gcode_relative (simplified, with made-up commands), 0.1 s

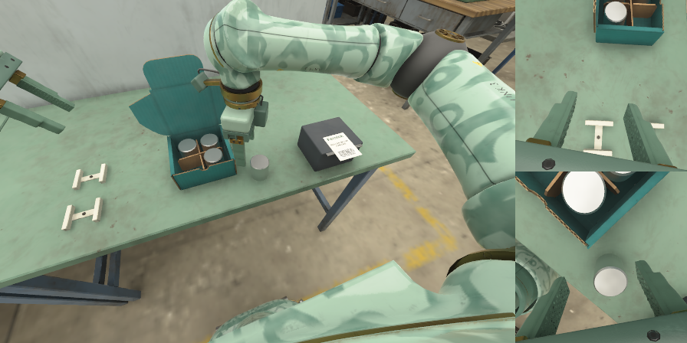R 478 -101 104, 0 0 -100, 85 -52 -1, 73. L 608 232 184, -1 -50 -87, -98 16 -8, 52. Base. Head -20 54. Camera 189 -25 421, 55 -20 -81, -34 -94 0

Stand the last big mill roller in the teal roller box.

T1 G91 G1 X-4.8 Y-7.7 Z-0.5 A0.2 B0.1 C1.6 S72.5
